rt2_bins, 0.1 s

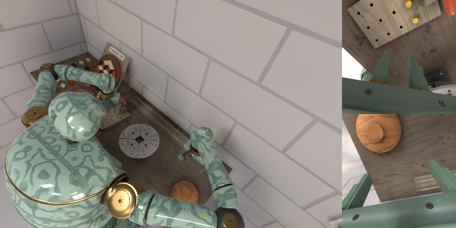R 409 -320 192, 0 0 -100, 13 99 0, 99. L 416 229 144, -1 0 -100, 58 -82 0, 29. Base. Camera -29 -420 992, 58 33 -75, 59 -80 10

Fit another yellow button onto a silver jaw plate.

0 128 128 128 128 128 128 25 136 145 120 127 129 113 188 128 128 128
